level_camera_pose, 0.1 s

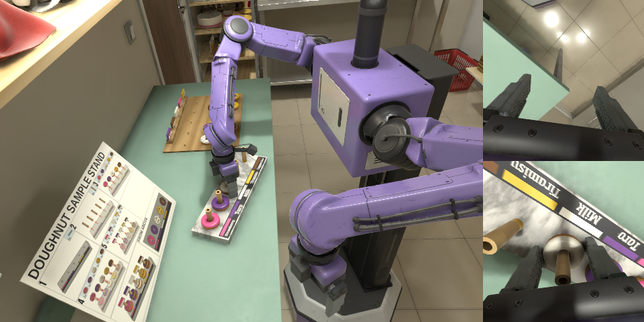R -113 743 743, 0 100 0, 37 0 -93, 65. L 82 609 321, 0 100 0, 51 0 -86, 94. Base. Camera 780, -6 65 76, 100 10 0
R472686436500600500537500407065 L520652330500600500551500414094 B500500500

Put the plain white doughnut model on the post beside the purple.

R472686436500600500537501407066
